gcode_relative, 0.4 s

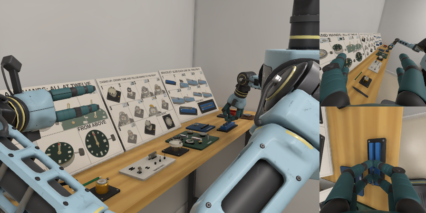R 234 -735 54, 31 -27 -91, -89 27 -38, 0, tips 19 -6 130, 19 7 130, -19 6 130, -19 -7 130. L 507 192 280, 10 -99 -7, -97 -11 22, 112, tips 19 66 131, 19 -66 131, -19 -66 131, -19 66 131. Base. Camera 152 664 397, 29 -93 -21, -95 -30 1

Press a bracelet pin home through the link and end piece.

T1 G91 G1 X-0.6 Y-0.9 Z-8.4
T1 M100 (middle) 0.0 1.0 -0.4
T2 G91 G1 X0.1 Y0.6 Z-0.1
